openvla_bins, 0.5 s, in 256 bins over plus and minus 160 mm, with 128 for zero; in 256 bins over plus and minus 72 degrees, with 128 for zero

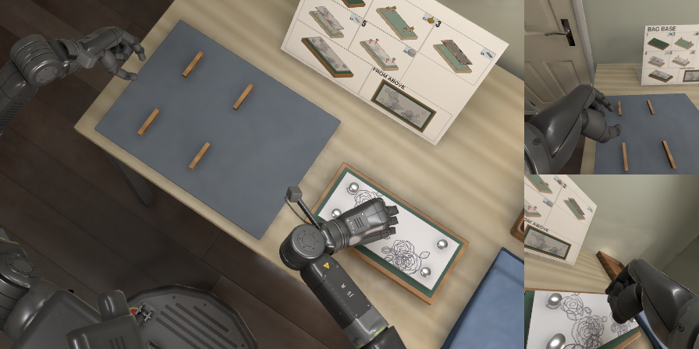R 242 76 1411, 48 2 88, 78 -46 -42, 0, tips 21 44 80, 17 48 124, 6 43 75, -10 40 66, -22 39 59. L -254 -220 1409, 53 40 75, -32 91 -25, 17, tips 15 -25 125, 15 -69 125, 6 -43 74, -10 -40 66, -21 -39 59. Base. Camera 1498, 1 -26 -97

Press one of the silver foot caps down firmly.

95 89 164 128 126 121 0 128 128 128 128 128 128 128 128 128 128 128 128 128 128 128 128 128 128 128 128 128 45 128 128 128 128 128 128 128 128 128 128 128 128 128 128 128 128 128 128
